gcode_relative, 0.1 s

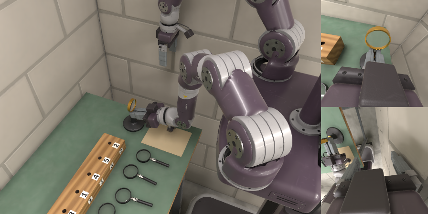R 446 -283 1039, 0 0 -100, 0 -100 0, 94. L 501 -66 889, 95 -2 -32, -2 -100 0, 10. Camera 107 593 1742, 27 -63 -73, -92 -39 0

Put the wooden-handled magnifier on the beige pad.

T2 G91 G1 X0.1 Y0.0 Z6.0 A0.0 B0.0 C0.0 S0.1
